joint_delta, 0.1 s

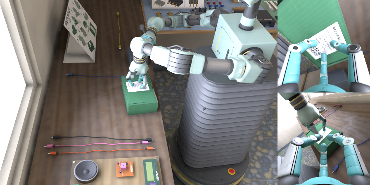R joints 27 58 -25 123 -97 45 -74, 486 -163 973, 48 84 -27, 40 -48 -78, 22, tips 0 -18 146, 16 9 147, -17 9 147. L joints 105 6 -114 82 -97 84 48, 523 -18 891, 2 0 -100, 100 3 2, 38, tips 0 27 147, 23 -14 147, -24 -13 147. Torso joints 304. Base. Camera 720 1084 1892, -13 -71 -69, -99 15 3

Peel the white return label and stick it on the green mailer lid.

R499501501503499499502501t500500500i500500500m500500500 L512510507553494496543501t500500500i500500500m500500499 B500500500
